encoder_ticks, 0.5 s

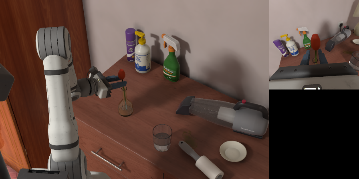R joints -10 24 138 -111 67 -15, 534 -112 1013, 57 -78 -26, -81 -58 -6, 29. Torso joints 490. Camera -785 -347 2227, 72 10 -69, 10 -99 -4
1934,2322,3613,789,2815,1883,29,490

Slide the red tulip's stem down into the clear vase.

1807,2275,3658,913,2853,1871,70,490
